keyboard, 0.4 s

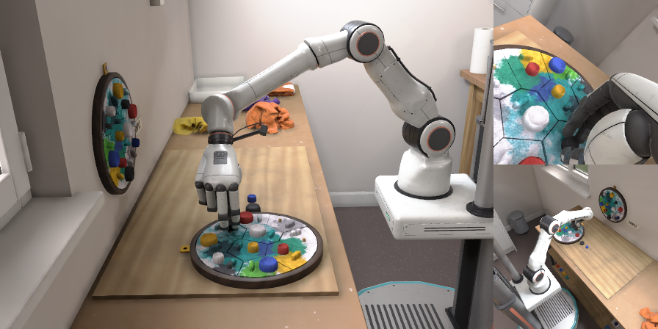R -67 613 1148, 0 100 -3, -3 -3 -100, 14, tips 21 49 177, 34 82 178, 8 87 178, -14 61 80, -31 60 72. Base. Camera 679, -2 37 93, 100 4 0

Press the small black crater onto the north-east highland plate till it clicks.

> f5 x14
